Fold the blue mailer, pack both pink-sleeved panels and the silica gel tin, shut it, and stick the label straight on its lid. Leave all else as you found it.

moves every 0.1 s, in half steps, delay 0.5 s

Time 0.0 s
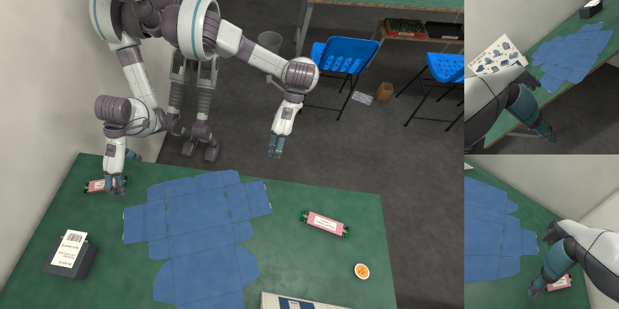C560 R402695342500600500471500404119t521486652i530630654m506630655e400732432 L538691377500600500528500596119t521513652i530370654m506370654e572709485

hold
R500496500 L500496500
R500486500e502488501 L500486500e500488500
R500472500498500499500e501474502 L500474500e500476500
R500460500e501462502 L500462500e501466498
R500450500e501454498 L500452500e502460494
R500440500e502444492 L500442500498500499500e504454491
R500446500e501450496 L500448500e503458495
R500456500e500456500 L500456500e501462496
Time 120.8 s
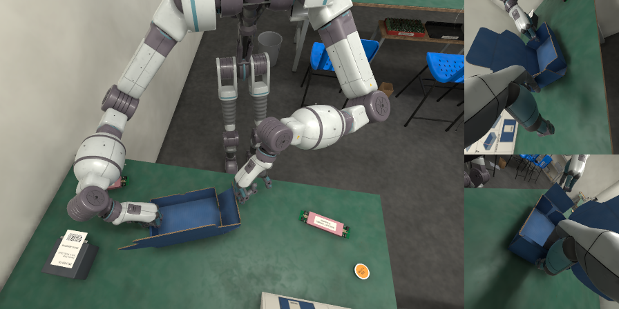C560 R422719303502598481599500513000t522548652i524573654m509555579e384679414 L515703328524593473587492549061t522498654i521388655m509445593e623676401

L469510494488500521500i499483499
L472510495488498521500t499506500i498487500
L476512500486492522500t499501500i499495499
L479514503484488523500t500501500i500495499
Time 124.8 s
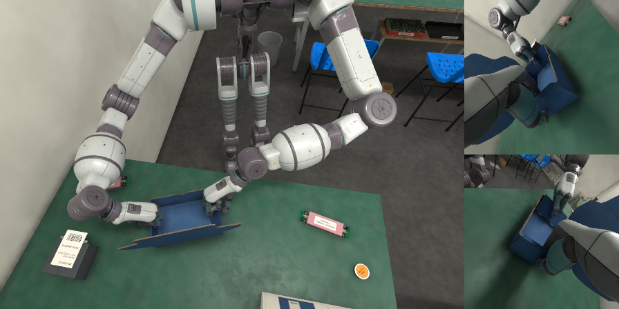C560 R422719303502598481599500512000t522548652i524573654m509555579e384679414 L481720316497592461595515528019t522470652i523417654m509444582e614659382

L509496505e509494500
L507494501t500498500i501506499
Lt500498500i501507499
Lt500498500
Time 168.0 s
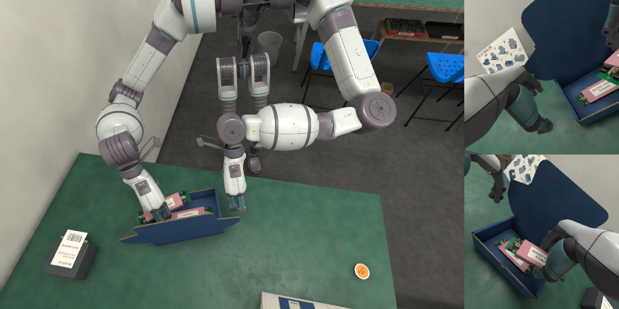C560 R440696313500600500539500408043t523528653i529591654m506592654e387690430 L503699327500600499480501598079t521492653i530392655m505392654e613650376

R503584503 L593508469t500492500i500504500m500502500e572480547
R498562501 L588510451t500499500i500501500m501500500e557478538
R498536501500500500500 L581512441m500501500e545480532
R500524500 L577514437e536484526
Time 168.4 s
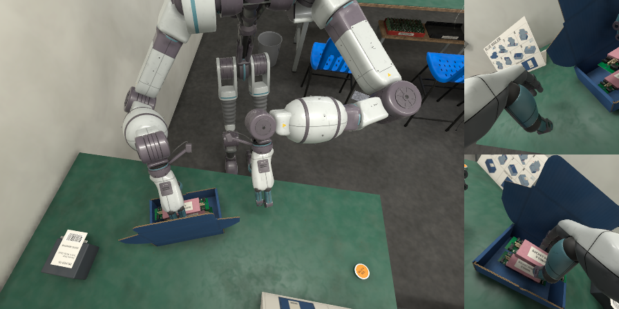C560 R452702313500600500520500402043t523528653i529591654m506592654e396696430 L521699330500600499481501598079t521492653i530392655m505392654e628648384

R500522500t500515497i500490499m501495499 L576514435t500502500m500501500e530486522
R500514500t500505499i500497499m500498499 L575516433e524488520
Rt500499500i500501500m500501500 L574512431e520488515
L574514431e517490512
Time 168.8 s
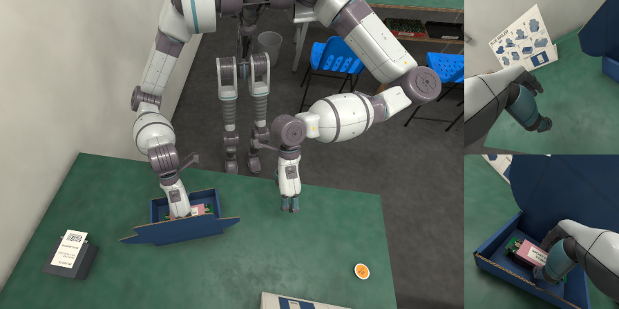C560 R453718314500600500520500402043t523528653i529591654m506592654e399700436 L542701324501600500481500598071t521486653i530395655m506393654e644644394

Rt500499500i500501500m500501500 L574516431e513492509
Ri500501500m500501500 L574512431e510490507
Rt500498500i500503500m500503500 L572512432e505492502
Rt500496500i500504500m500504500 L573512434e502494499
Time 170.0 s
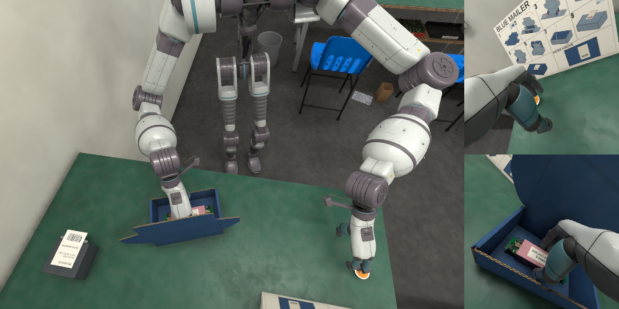C560 R453723314500600500520500402055t522522653i529597654m506597654e400701438 L590710281500600501480500598074t521489653i530395655m506394654e652637399

R485422500502472499500t500506500i500497500m500498500
R455444498501472497500t500500501i500500501e456458485
R425470499501470497500t500501500i500499500m500499500e451460507
R407486498502470499500t500506500i500496500m500497500e448458517
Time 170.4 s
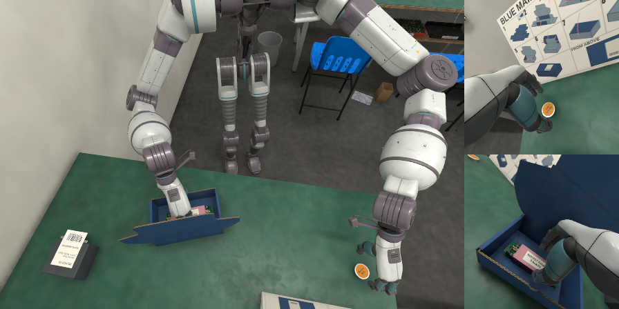C560 R453710313499600499534500406057t522520653i530597654m506597654e392694431 L604713268500600501481499598074t521489653i530395655m506394654e649636395

R404486497500472500500t500501500i500499500m500499500e452456515
R405488499500472500500i500499500e457458513
R408492500502472499500e464462508
R406488496502472499500t500498500e468462501
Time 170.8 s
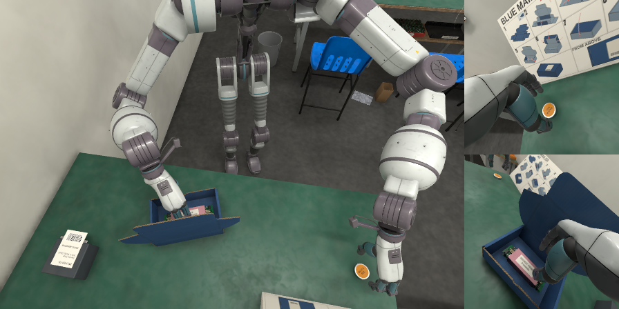C560 R449696313499600500550500413050t522524653i530594654m506594654e386687427 L604713268500600500480500598074t521489653i530395655m506394654e649636396

R406488496500472500500e472462495
R407490498500472500500t500499500e474464492
R412490500503474501500e479466488
R445492499503484501500e488476488
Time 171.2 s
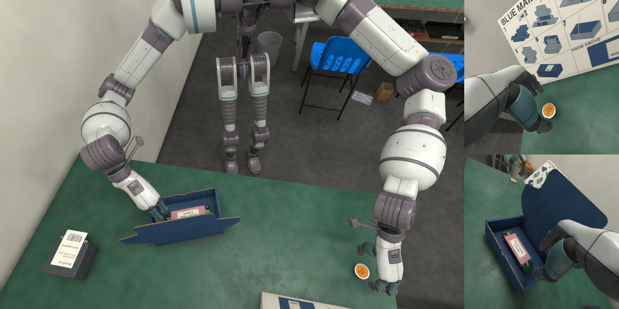C560 R429694313499600499568500426047t522525653i530593654m506593654e375678430 L604713268500600500480500598074t521489653i530395655m506394654e649636396

R481496498501494502500 L500500500
hold
hold
hold
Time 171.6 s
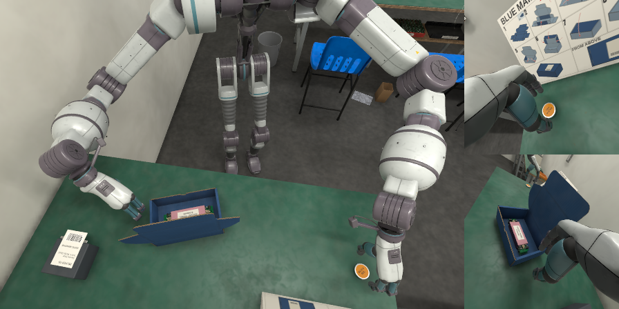C560 R409691313500600499582499443049t522523653i530593654m506593654e369671430 L604713268500600500480500598074t521489653i530395655m506394654e649636396

hold
L503518497t500497500i500504500m500503500
L506538493i500502500m500501500
L507550492t501490500i500507500m500503500
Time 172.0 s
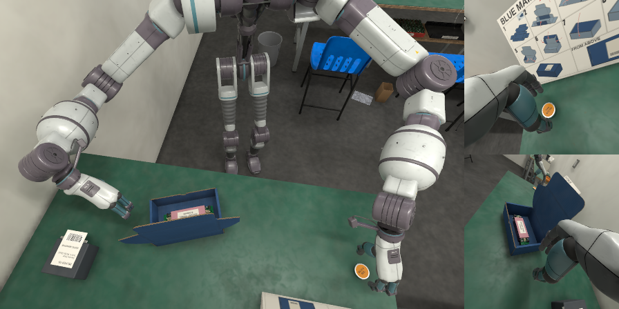C560 R402690313500600500586500449049t522523653i530593654m506593654e368668429 L604713268500600500480500598074t521489653i530395655m506394654e649636396

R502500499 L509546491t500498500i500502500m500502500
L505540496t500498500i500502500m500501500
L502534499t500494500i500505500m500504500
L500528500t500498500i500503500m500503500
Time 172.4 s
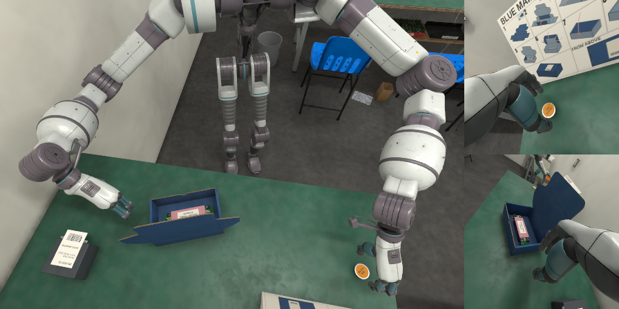C560 R402690313500600500586500449049t522523653i530593654m506593654e368667429 L604714268500600500480500598074t521489653i530395655m506395654e649637395

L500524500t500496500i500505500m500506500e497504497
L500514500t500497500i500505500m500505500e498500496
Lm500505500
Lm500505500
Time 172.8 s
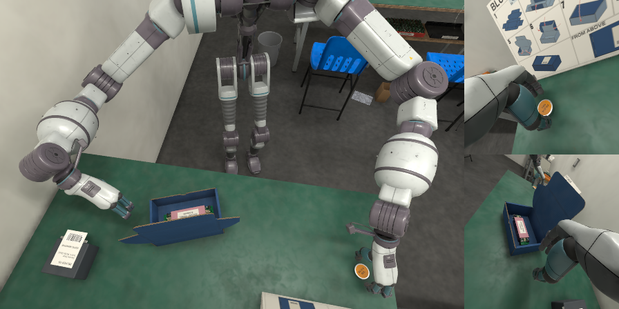C560 R402690313500600500586500449049t522523653i530593654m506593654e368668429 L606724266500600500480500598065t522484653i530400655m506397654e646642395

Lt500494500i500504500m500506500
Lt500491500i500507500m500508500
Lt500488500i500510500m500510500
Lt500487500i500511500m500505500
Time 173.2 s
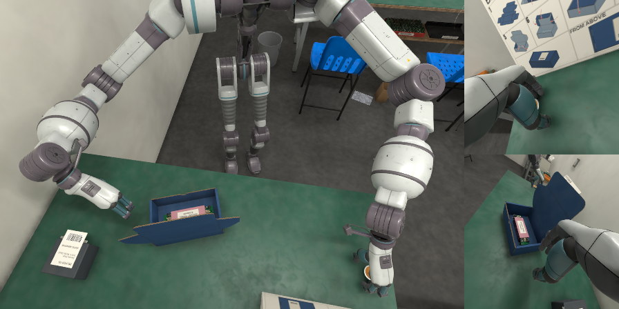C560 R402690313500600500586500449049t522523653i530593654m506593654e367668429 L606728266500600500480500598056t522480653i530405655m506404654e645643394

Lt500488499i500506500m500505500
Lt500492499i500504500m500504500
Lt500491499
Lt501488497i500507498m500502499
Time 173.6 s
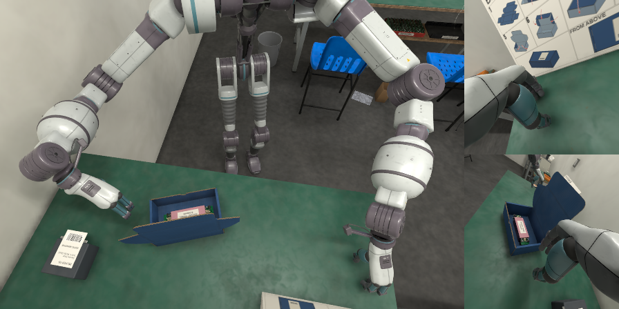C560 R402690313500600500586500449049t522523653i530593654m506593654e367668429 L606728266500600500480500598050t521479654i530408655m506410654e645643394

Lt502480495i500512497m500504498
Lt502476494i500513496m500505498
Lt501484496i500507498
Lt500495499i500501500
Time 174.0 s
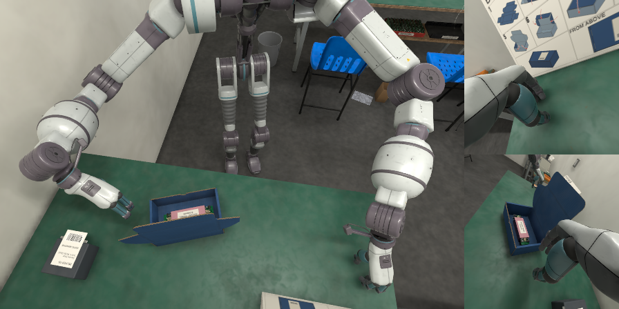C560 R402690313500600500586500449049t522523653i530593654m506593654e367668429 L606728267500600500480500598033t521471654i530418655m506418654e645643394

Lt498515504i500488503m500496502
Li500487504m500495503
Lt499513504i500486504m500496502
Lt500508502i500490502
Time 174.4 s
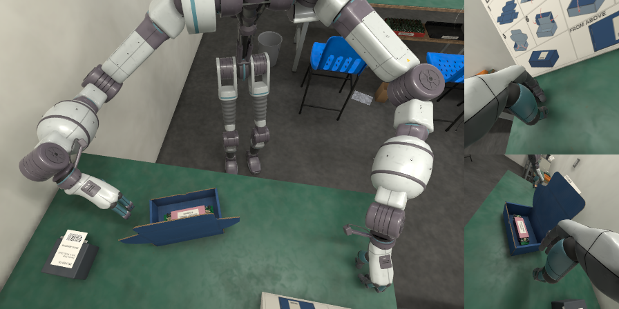C560 R402690313500600500586500449049t522523653i530593654m506593654e367668429 L606729266500600500480500598009t523455650i530429652m506422653e645643394

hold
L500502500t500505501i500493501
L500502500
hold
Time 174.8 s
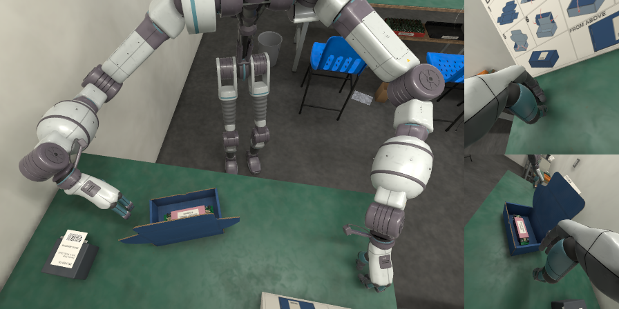C560 R402690313500600500586500449049t522523653i530593654m506593654e367668429 L606729266500600500480500598015t522458651i530424653m506421654e645643394

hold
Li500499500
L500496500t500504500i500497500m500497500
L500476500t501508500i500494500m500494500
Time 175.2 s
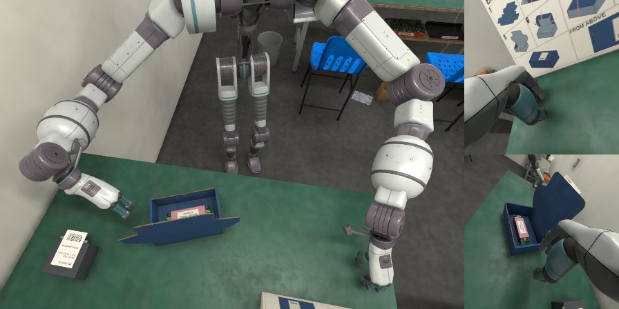C560 R402690313500600500586500449049t522523653i530593654m506593654e367668429 L606728266500600500480500598025t521464653i530417655m506419655e645643394

L502458499500498500500t500502500i500500499m500498500
L508456499500492500500t500502500i500500499m500496500
L508468499500486500500t500503500i500498500m500494500
L509480496500476500500t500507500i500493500m500491500
L511490495500468500500t500510500i500490500m500489500e490496487
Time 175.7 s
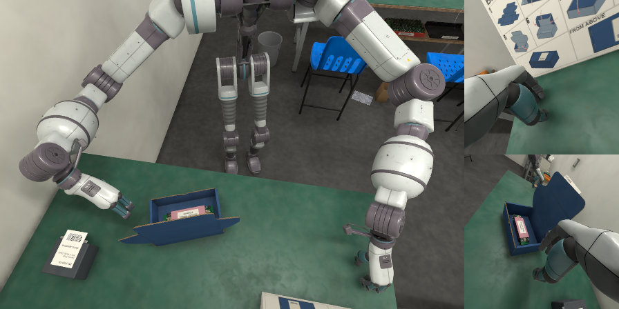C560 R402690313500600500586500449049t522523653i530593654m506593654e367668429 L606727266500600500480500598032t521468654i530414655m506418655e645643394

L514496496500466500500t500511500i500489500m500489500
L515496495500466500500t500512500i500489500m500489500
L514496498502466499500
L513498499501466497500
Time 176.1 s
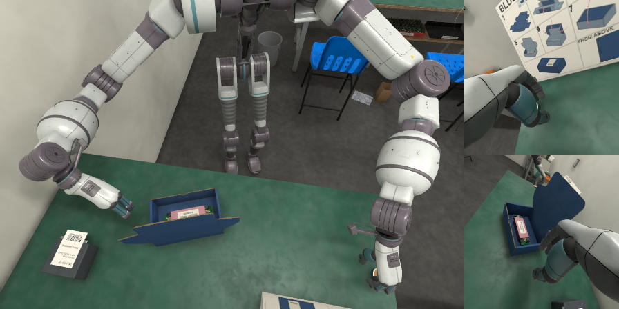C560 R402690313500600500586500449049t522523653i530593654m506593654e367668429 L607719266500600499470501595043t521474654i530410655m506410655e646640394

L512498497501466497500
L514498496499466498500
L513496494500466500500e475498478
L514498496502466499500e472496477
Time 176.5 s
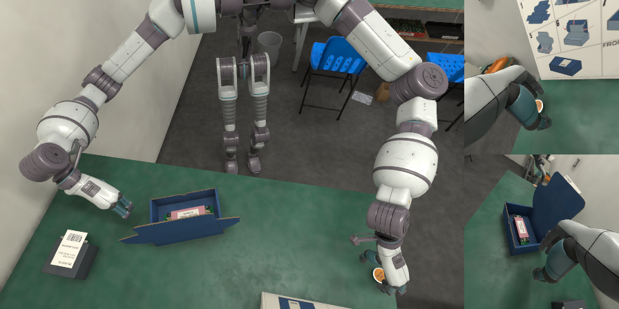C560 R402690313500600500586500449049t522523653i530593654m506593654e367668429 L611718265499600499446500584069t521487654i530397655m506397655e643640391

L514496496501466497500e470498476
L514498496501466497500
L514496496500466500500
L514496496500466500500
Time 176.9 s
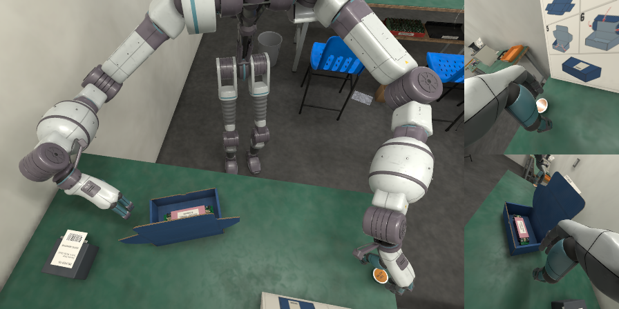C560 R402690313500600500586500449049t522523653i530593654m506593654e367668429 L614717264499600499427500568072t521488654i530396655m506396655e639641388

L514496496501466497500
L514496496501466497500
L514496496502466499500
L512496497500470500500
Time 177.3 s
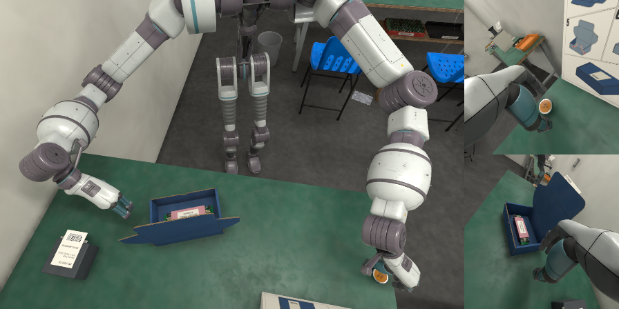C560 R402690313500600500586500449049t522523653i530593654m506593654e367668429 L616716263500600499413500550072t521488654i530396655m506396655e634641384

L505498498499484498500
hold
L500500500
hold
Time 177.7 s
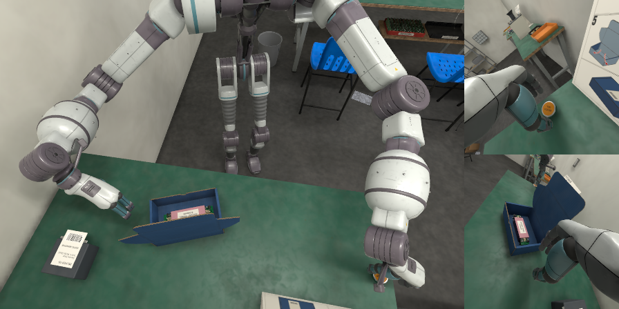C560 R402690313500600500586500449049t522523653i530593654m506593654e367668429 L620715263500600500403500526072t521488654i530396655m506396655e627642380

hold
hold
hold
hold
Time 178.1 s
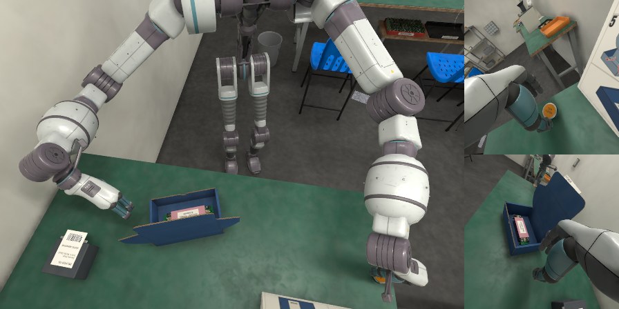C560 R402690313500600500586500449049t522523653i530593654m506593654e367668429 L621715262500600500401500515072t521488654i530396655m506396655e622641377

L500536500t500498500i500501500m500501500e488508497
L501566502t500497500i500502500e479520497
L501566502t500499500
L500540500t500498500m500501500
L500524500t500500499
L501516502t500499500i500502500m500502500
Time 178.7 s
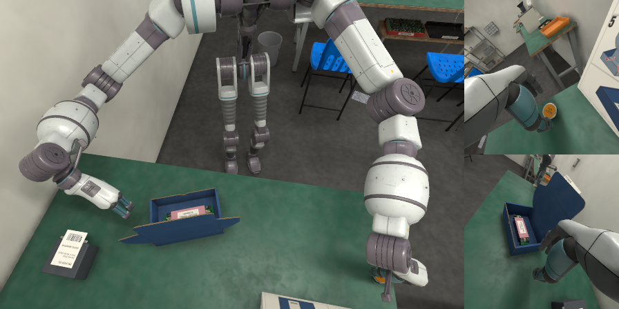C560 R402690313500600500586500449049t522523653i530593654m506593654e368668429 L621717262500600500401501516072t521488654i530396655m506396655e621642377

L496510502i500501500m500501500
L489506500t500496500i500504500m500502500
L486506502t500492499i500506499m500504499
L484506503
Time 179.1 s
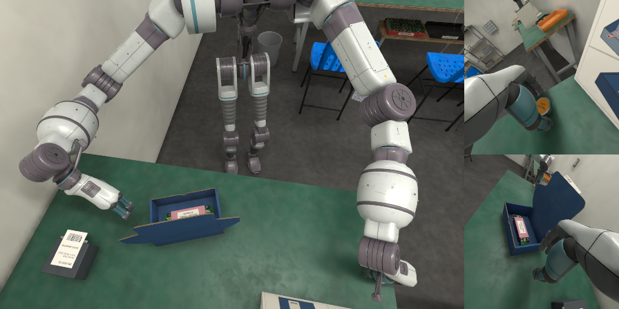C560 R402690313500600500586500449049t522523653i530593654m506593654e368668429 L621728262500600500401500516068t521486654i530398655m506397655e617646376

L484506503t501491499i500508499m500506499
L486506502t501495500i500505500m500505500
L487506501t501495500i500506500m500505500
L492506501t501495500i500506500m500505500
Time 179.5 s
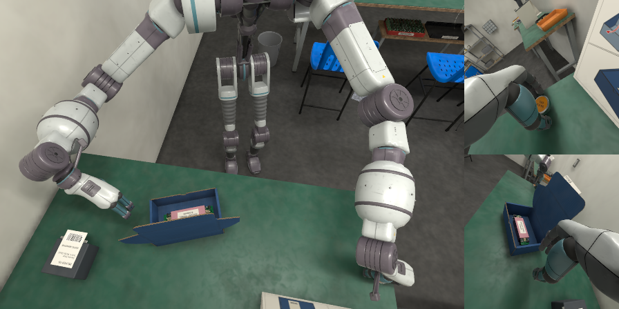C560 R402690313500600500586500449049t522523653i530593654m506593654e368668429 L620729263500600499401500515059t521480653i530402654m506399655e617647376

Lt501495500i500507500m500505500
Li500507499m500505499
Lt500494499i500508499m500506499
L496508500t500493499
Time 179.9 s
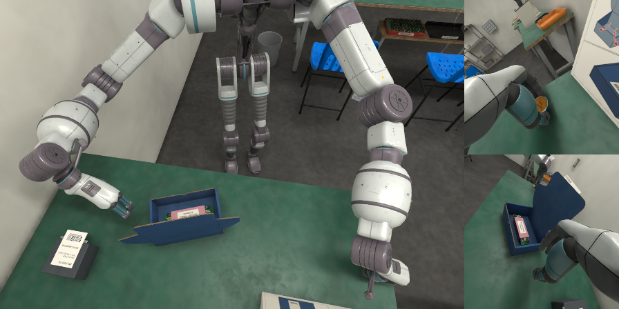C560 R402690313500600500586500449049t522523653i530593654m506593654e368668429 L617729263500600499401500515043t522471652i530408654m506406654e616647376

hold
L496506500
L496502500
L496494500
L497482499
L500468500
L501452502
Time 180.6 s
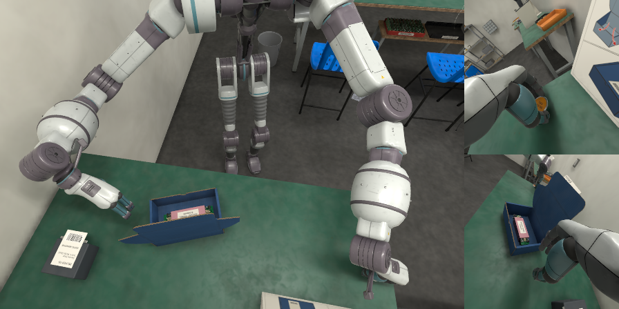C560 R402690313500600500586500449049t522523653i530593654m506593654e368668429 L617729263500600499401500515040t522470652i530410654m506408654e616647376

L501444502e522472499
L500460500
L499486498
hold
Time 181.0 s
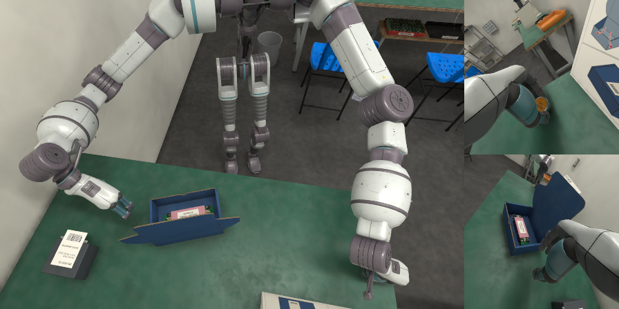C560 R402690313500600500586500449049t522523653i530593654m506593654e367668429 L616726263500600500401501516041t521471653i530411654m506409654e617647376

hold
hold
L501500502
L502500504
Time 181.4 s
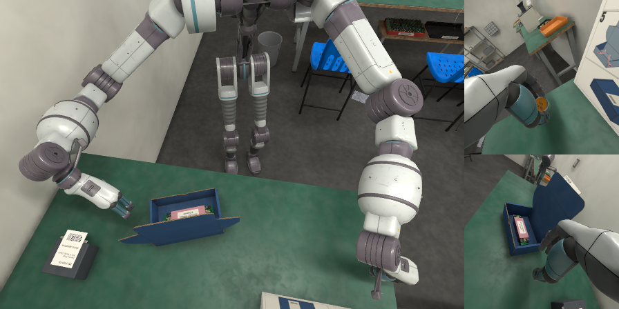C560 R402690313500600500586500449049t522523653i530593654m506593654e368667429 L616717263501600499401501516041t521471653i530411654m506409654e621642377

hold
hold
hold
L467494528501510502500
